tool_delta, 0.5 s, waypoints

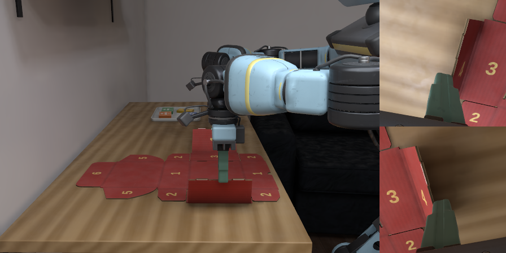R 84 319 1300, 1 100 6, 4 -6 100, 0. L 71 319 825, 1 100 -6, 4 6 100, 0. Base. Camera 404, 0 24 97, 100 1 0

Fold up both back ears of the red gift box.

R589470488500501500501 L589529490499500500500 B500500500
